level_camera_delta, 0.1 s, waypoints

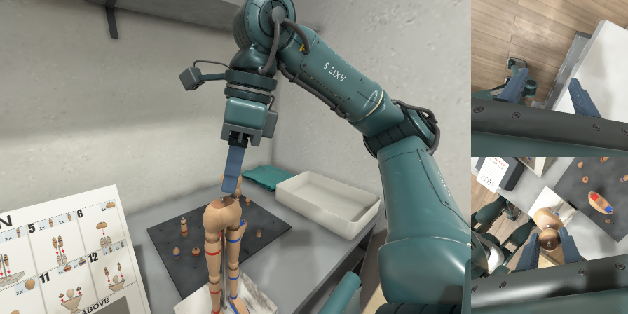R -8 134 272, -20 98 0, 2 1 100, 32. L -490 363 -305, -1 100 1, -72 -1 69, 66. Base. Head -40 20. Camera 464, 0 34 94, 100 0 0

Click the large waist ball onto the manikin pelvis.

R500508501500500500469 L500501499500499500500 B500500500 E500500
